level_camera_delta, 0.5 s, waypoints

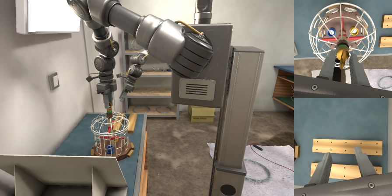R -179 431 1183, -47 87 -10, -20 0 98, 44. L -196 345 860, 0 100 0, 32 0 95, 26. Base. Camera 1451, 0 34 94, 100 1 0

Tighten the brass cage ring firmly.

R500500500500500500500 L501500500500486500518 B500500500
